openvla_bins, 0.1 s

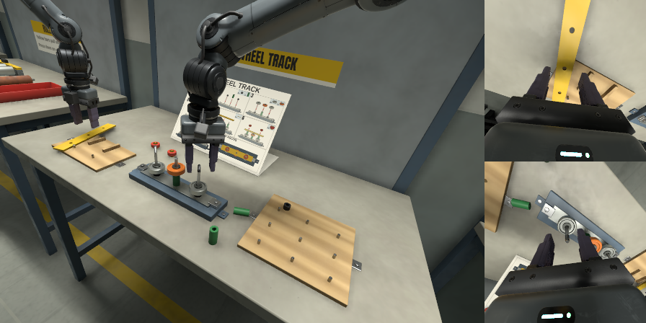R -104 10 549, -14 85 50, -95 3 -32, 46. L -566 -143 797, -14 86 49, 97 22 -9, 56. Base. Camera 1255, 14 -86 -49

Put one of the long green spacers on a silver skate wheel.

135 126 125 132 117 122 102 128 128 128 128 128 128 151 128 128 128
